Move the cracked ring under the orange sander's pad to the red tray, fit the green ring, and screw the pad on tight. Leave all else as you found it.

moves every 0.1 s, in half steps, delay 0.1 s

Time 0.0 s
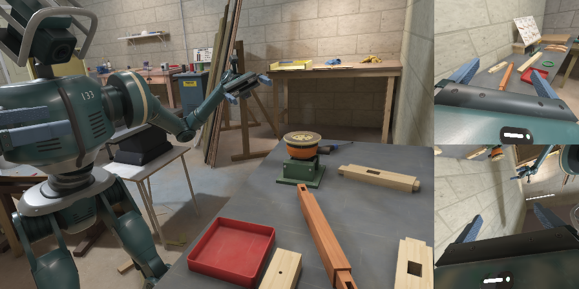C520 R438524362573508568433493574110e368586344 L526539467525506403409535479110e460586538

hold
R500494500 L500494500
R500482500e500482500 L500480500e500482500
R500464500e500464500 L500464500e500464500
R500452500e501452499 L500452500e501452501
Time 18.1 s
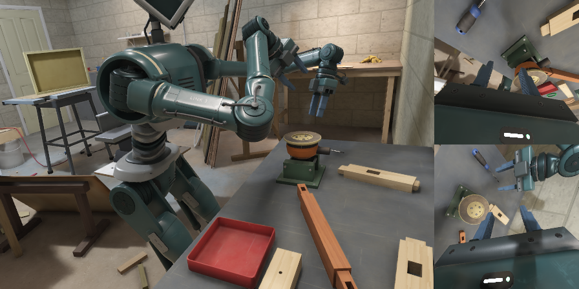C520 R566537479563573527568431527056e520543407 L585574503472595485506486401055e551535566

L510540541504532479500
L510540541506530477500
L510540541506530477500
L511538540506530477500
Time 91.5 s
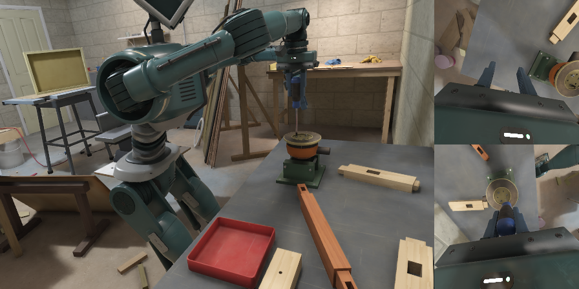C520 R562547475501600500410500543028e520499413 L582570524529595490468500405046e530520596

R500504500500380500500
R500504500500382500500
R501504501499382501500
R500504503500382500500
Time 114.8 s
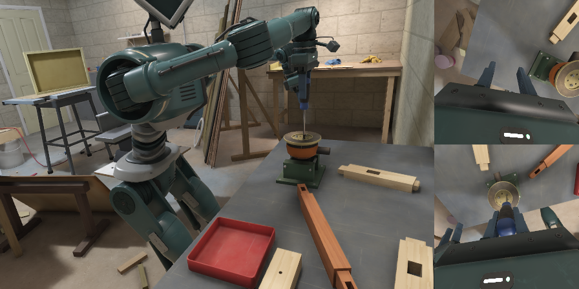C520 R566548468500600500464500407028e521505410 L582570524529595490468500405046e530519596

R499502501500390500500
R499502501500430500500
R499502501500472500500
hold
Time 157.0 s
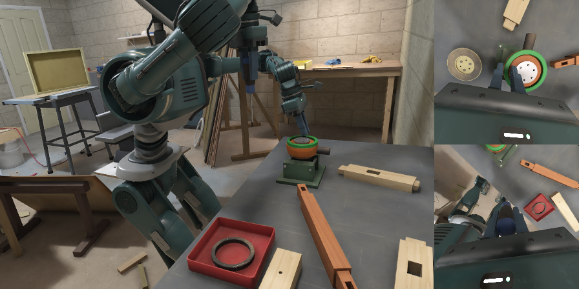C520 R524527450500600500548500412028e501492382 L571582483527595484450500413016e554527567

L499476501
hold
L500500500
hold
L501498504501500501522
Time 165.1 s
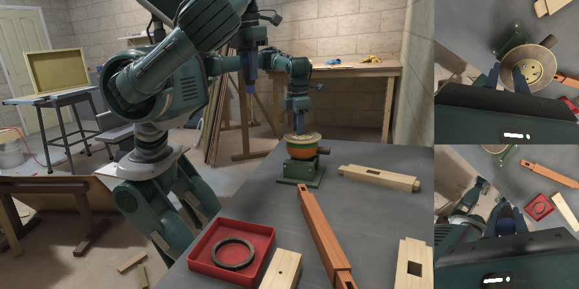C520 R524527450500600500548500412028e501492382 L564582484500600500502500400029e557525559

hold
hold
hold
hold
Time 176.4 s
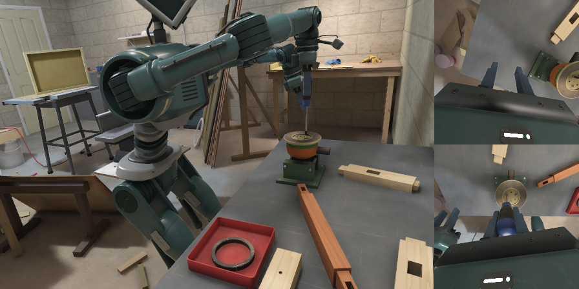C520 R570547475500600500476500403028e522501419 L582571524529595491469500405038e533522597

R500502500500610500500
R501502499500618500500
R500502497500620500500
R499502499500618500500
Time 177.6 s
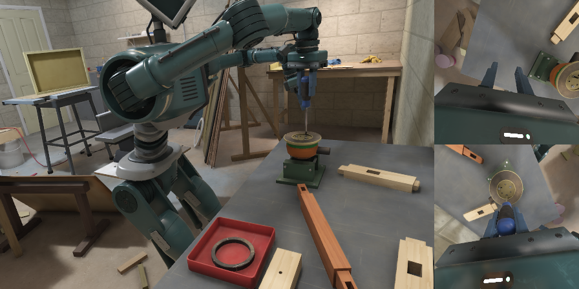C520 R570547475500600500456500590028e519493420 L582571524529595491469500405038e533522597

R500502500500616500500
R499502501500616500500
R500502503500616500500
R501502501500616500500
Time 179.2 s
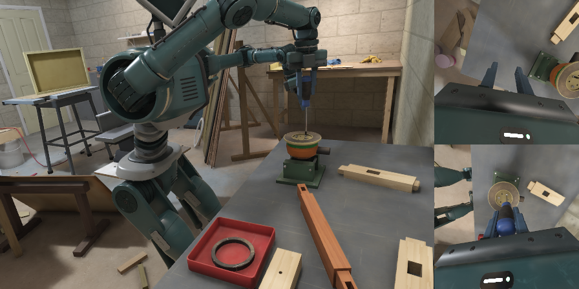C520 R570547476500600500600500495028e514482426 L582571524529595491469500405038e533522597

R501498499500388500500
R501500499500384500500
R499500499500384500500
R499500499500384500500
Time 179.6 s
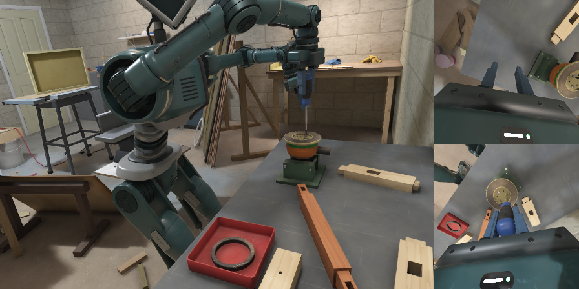C520 R570546475500600500579500562028e516486423 L582571524529595491469500405038e533522597

R499500499499384499500
R501500499500382500500
R501498499500382500500
R501500499500384500500e506512494
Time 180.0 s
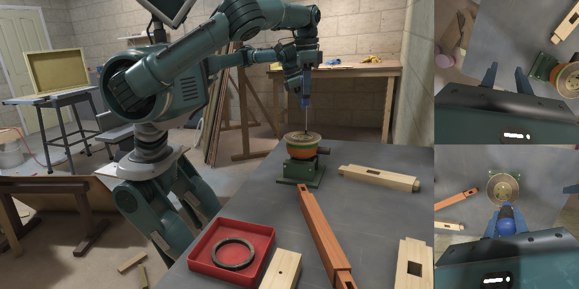C520 R570546475500600500507500600028e518490421 L582571524529595491469500405038e533522597

R500500500500384500500
R501500501500384500500
R503500500500384500500
R501500499500382500500
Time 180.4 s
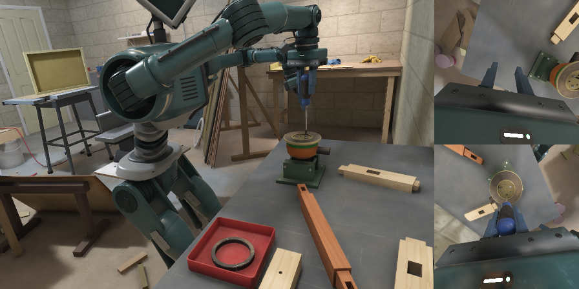C520 R570546475500600500431500572028e520493420 L582571524529595491469500405038e533522597

R500498500501382499500
R500500500500382500500
R501500501500384500500
R501500501500384500500
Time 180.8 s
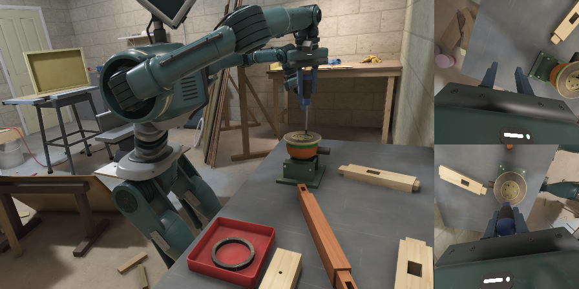C520 R570546475500600500401500486028e521498419 L582571524529595491469500405038e533522597

R500500503500384500500
R500500500499384499500
R499500501500384500500e501506501
R500502500500390500500
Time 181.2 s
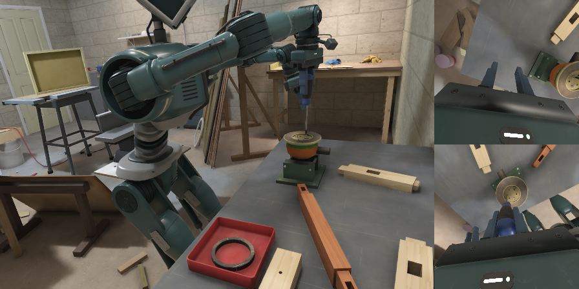C520 R570546475500600500444500417028e522501419 L582571524529595491469500405038e533522597

R501508501500414500500
R499512501500450500500
R499510501500518500500
R500504500500578500500
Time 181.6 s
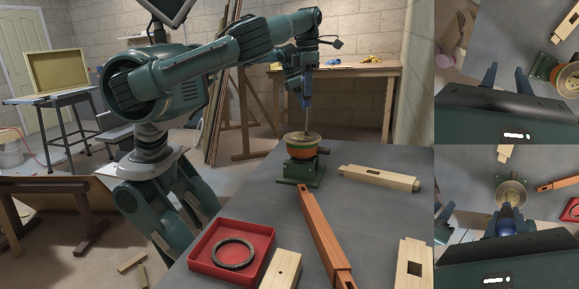C520 R570547475500600500491500400028e522502419 L582571524529595491469500405038e533522597

R501502499500610500500
R501502499500618500500
R501502499500618500500
R499502499500618500500
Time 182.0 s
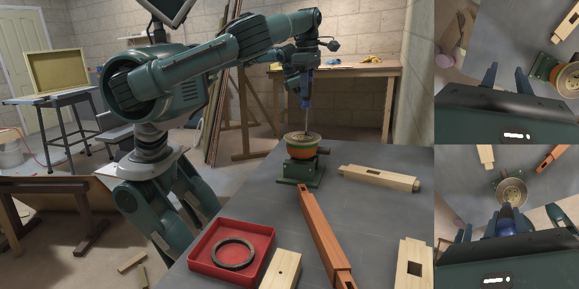C520 R570548475500600500424500435028e522500419 L582571524529595491469500405038e533522597

R499502499500618500500e493482499
R499502499500618500500
R500502500500618500500
R500502500500616500500
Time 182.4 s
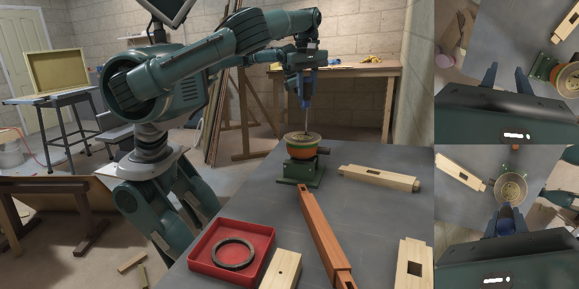C520 R570548475500600500401500514028e521497419 L582571524529595491469500405038e533522597

R500502500500616500500
R500502500500616500500
R499502501500616500500
R499502501500616500500
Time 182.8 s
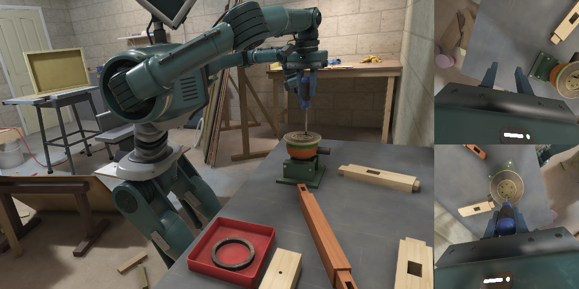C520 R570548475500600500435500576028e520495419 L582571524529595491469500405038e533522597

R499502501500618500500e492476509
R499502501500618500500
R499502501500616500500
R501502501500616500500
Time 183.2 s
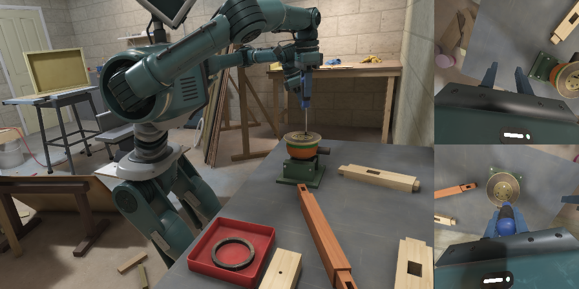C520 R570548475500600500524500597028e518489421 L582571524529595491469500405038e533522597

R501502501501616501500
R501502501500618500500
R501502501500618500500
R501502501500608500500
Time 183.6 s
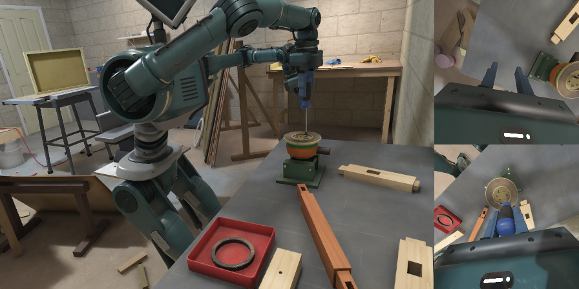C520 R570548475500600500583500556028e517487423 L582571524529595491469500405038e533522597

R501502501500570500500
R501502501500528500500
hold
R500502500
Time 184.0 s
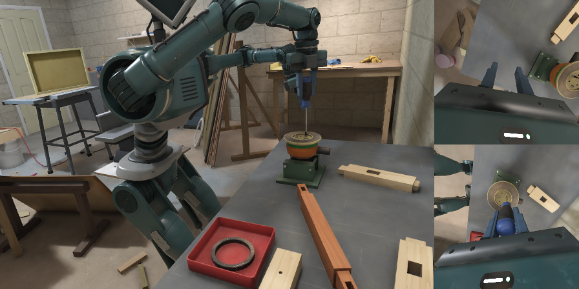C520 R570548476500600500600500507028e515484425 L582571524529595491469500405038e533522597

hold
R500496500
R500488500500492500500
R500488500500452500500
R500494500500410500500
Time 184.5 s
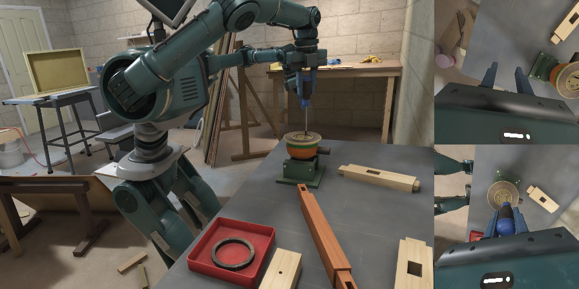C520 R570546476500600500599500512028e515484425 L582571524529595491469500405038e533522597

R501500499500388500500e507514490
R500498497500384500500
R499498499500384500500
R499500499500384500500
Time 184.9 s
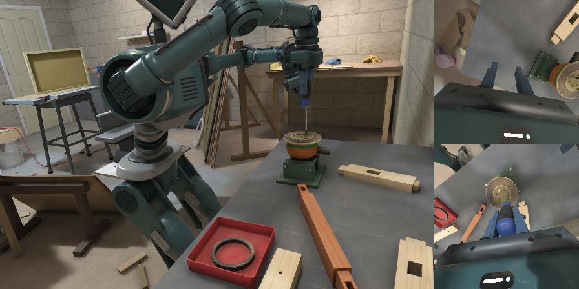C520 R570546475500600500561500579028e517487423 L582571524529595491469500405038e533522597

R501500499500384500500
R501500499500384500500
R501500499501384499500
R501500499501384499500
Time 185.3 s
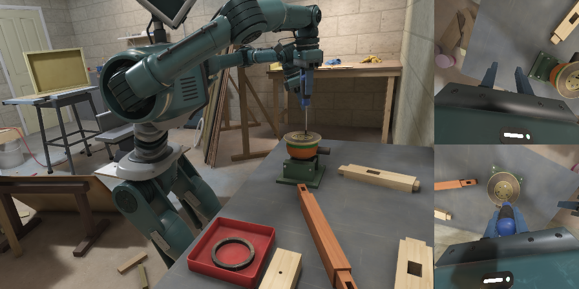C520 R570546475500600500483500598028e519491420 L582571524529595491469500405038e533522597

R500500500499382499500
R500500500499384499500
R501500501500384500500
R503500500500384500500e504512499
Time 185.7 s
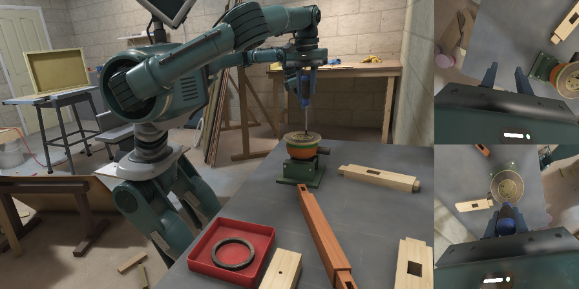C520 R570546475500600500415500553028e520495419 L582571524529595491469500405038e533522597

R501500501500384500500
R501498501500384500500
R500500500500382500500
R500500500500382500500
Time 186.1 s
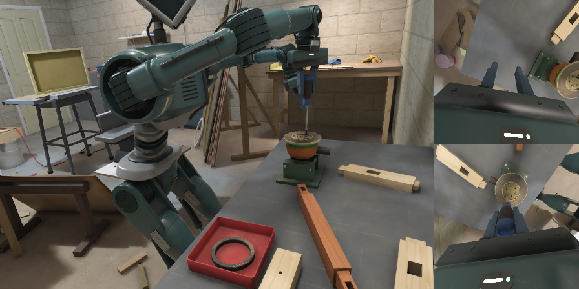C520 R570546475500600500404500473028e521498419 L582571524529595491469500405038e533522597

R500500500499384499500
R500500503499384499500
R500500503500384500500
R499502501500388500500
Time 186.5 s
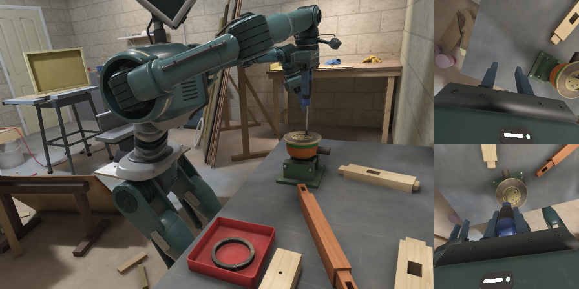C520 R570546475500600500466500406028e522502419 L582571524529595491469500405038e533522597

R500508500500414500500
R500512500500452500500
R500508500500520500500
R500504500500578500500e496488499
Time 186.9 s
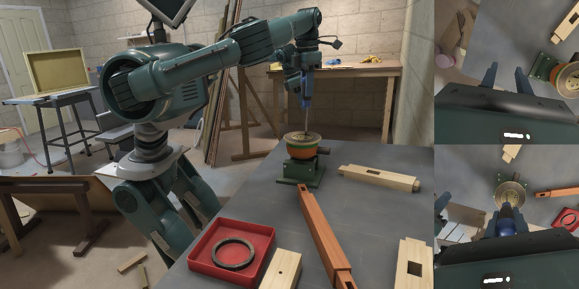C520 R570548475500600500498500400028e523504418 L582571524529595491469500405038e533522597

R500502500500610500500
R501502499500618500500
R501502499500618500500
R501502499500618500500
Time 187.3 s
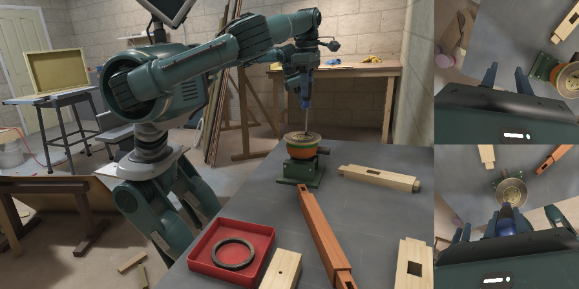C520 R570548475500600500426500433028e522501419 L582571524529595491469500405038e533522597

R499502499500616500500
R499502499500616500500
R499502499500618500500
R500502500500616500500e493482501
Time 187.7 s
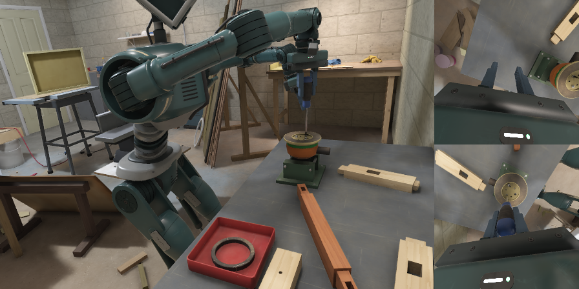C520 R570548475500600500401500510028e521498419 L582571524529595491469500405038e533522597

R500502500500616500500
R500502500500616500500
R499502501500616500500
R499502501500616500500
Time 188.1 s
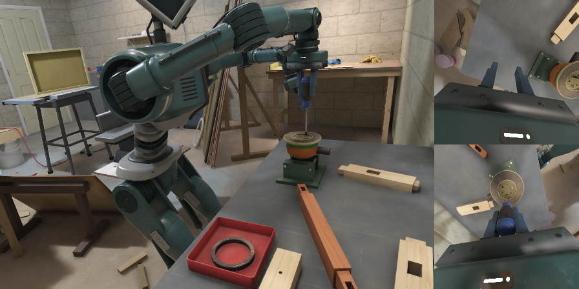C520 R570548475500600500433500574028e520496419 L582571524529595491469500405038e533522597

R499502501500616500500
R499502501500616500500
R499502501500616500500e492478509
R500502503500616500500
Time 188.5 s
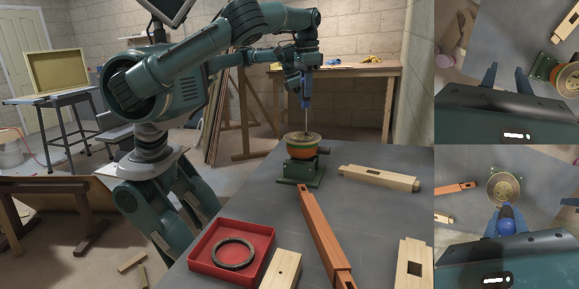C520 R570548475500600500509500600028e519492420 L582571524529595491469500405038e533522597

R501502501500618500500
R501502501500618500500
R501502501500618500500
R501502501500610500500
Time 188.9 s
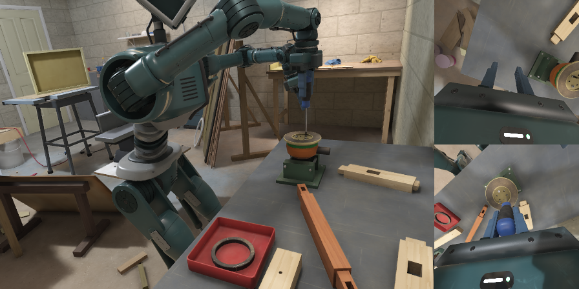C520 R570548475500600500586500551028e517487423 L582571524529595491469500405038e533522597

R501502501500570500500
R500502500500528500500
hold
hold
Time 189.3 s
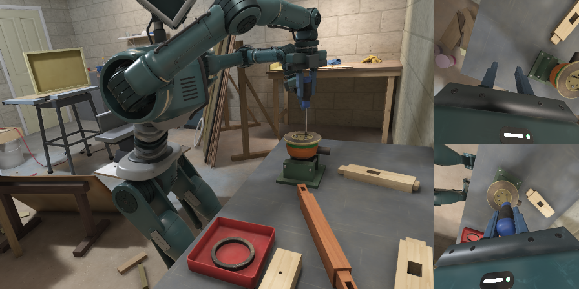C520 R570548476500600500598500521028e516486424 L582571524529595491469500405038e533522597

R500496500
R500490500500490500500
R500488500500452500500
R501492499500410500500
R501498499500388500500
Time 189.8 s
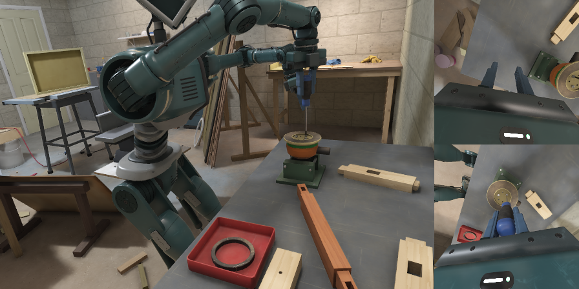C520 R570546476500600500591500542028e517487423 L582571524529595491469500405038e533522597

R500500497500384500500e507514490
R499500499500384500500
R500500500500384500500
R500500500500384500500
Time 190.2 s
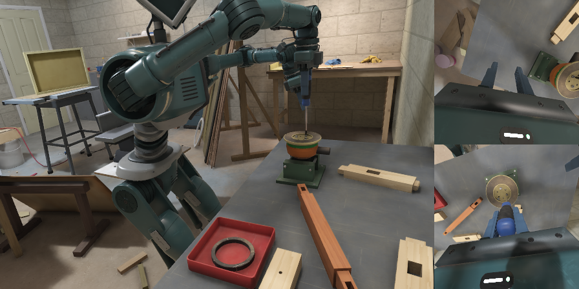C520 R570546475500600500530500595028e518490421 L582571524529595491469500405038e533522597

R501500499500384500500
R501500499500382500500
R501500499501382499500
R501500499501384499500
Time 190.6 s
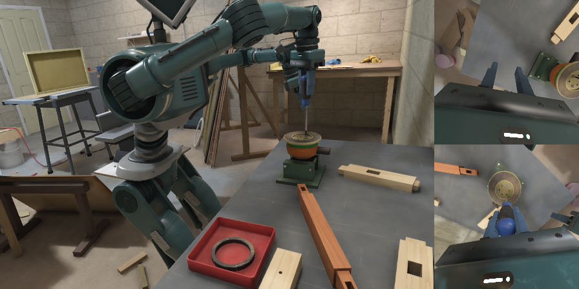C520 R570546475500600500449500586028e520495419 L582571524529595491469500405038e533522597

R500498500500384500500
R501498501499384499500
R501500501499382499500
R500500500500384500500e503508500
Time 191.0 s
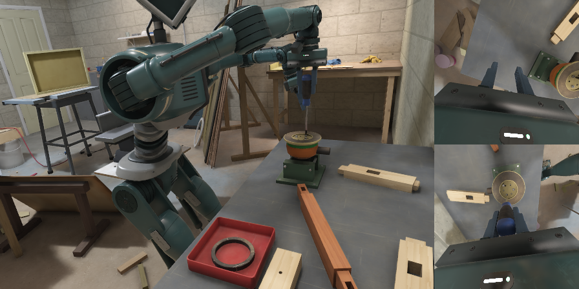C520 R570546475501600500402500521028e521498419 L582571524529595491469500405038e533522597

R500500500500384500500
R501498501500384500500
R501500501500382500500
R500500503500384500500
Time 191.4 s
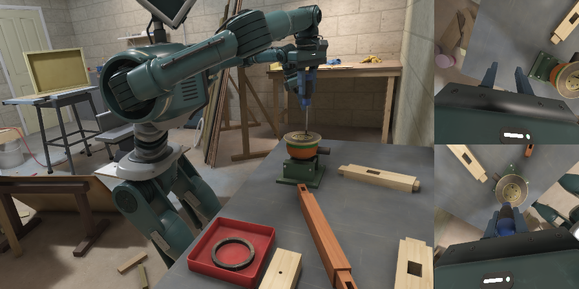C520 R570546475500600500419500441028e522500419 L582571524529595491469500405038e533522597

R499500501499382499500
R499500501499382499500
R500504500500388500500
R500510500500414500500
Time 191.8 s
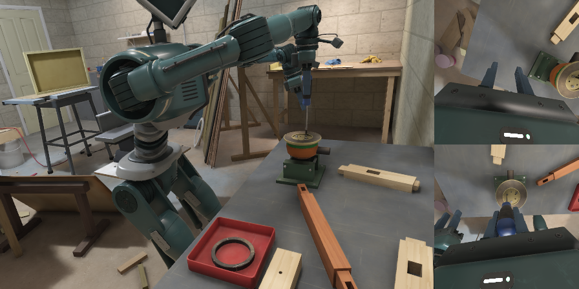C520 R570546475500600500490500401028e523503419 L582571524529595491469500405038e533522597

R500512500500452500500
R500508500500518500500
R500504500500578500500
R500502500500610500500
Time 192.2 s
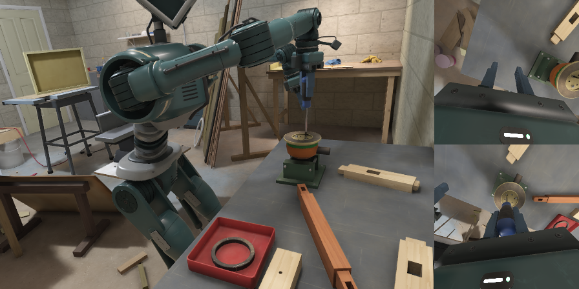C520 R570548475500600500512500401028e523504418 L582571524529595491469500405038e533522597

R500502500500618500500e494482500
R501502499500618500500
R501502499501618501500
R501502499500616500500
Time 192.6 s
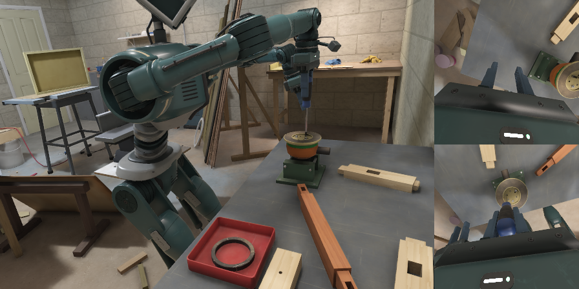C520 R570548475500600500429500430028e522501419 L582571524529595491469500405038e533522597

R500502500500616500500
R499502499500616500500
R499502499501618499500
R500502500500618500500
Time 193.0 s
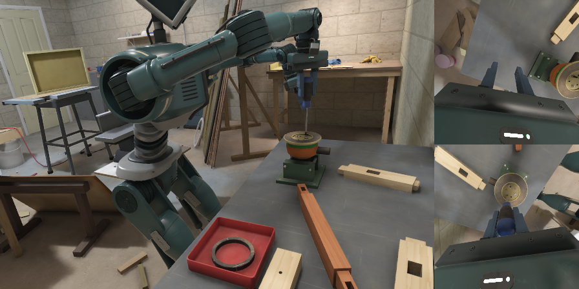C520 R570548475500600500400500495028e521499419 L582571524529595491469500405038e533522597

R500502500500618500500
R499502501500616500500
R499502501500616500500
R499502501500616500500e492478506
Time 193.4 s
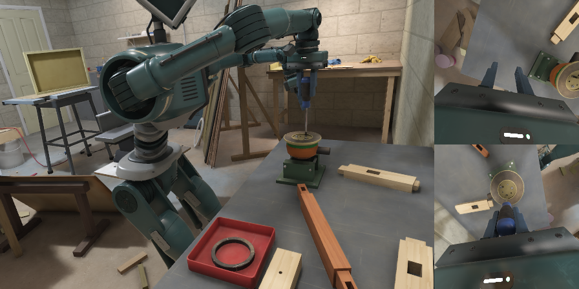C520 R570548475500600500430500571028e520496419 L582571524529595491469500405038e533522597

R499502501500616500500
R499502501500616500500
R501502501500616500500
R501504501500616500500
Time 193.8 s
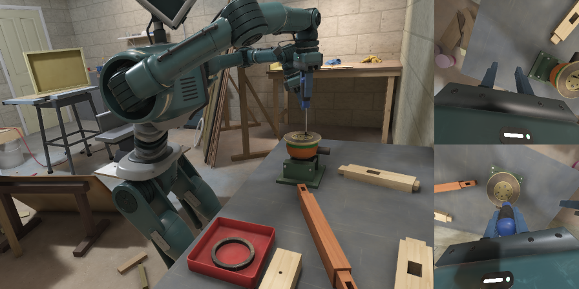C520 R570548475500600500516500599028e519491420 L582571524529595491469500405038e533522597

R501504501500616500500
R500504503500616500500
R501504501500610500500
R501504501500572500500
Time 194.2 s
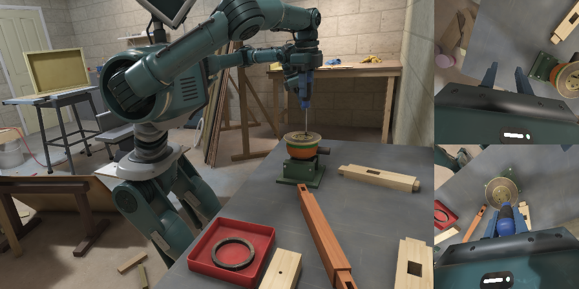C520 R570548475500600500578500563028e518489422 L582571524529595491469501405038e533522597

hold
R500504500500504500500
hold
hold
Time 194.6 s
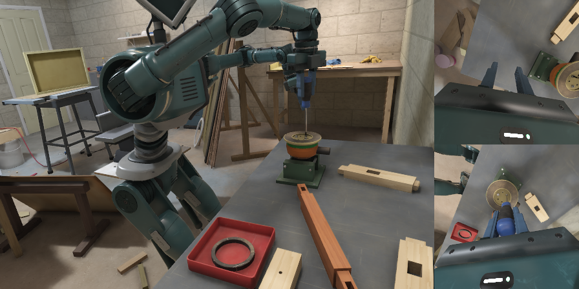C520 R570548475500600500594500535028e517487423 L582571524529595491469500405038e533522597

R500496500
R500490500500492500500
R500488500500456500500
R500492500500418500500
R501498499500400500500
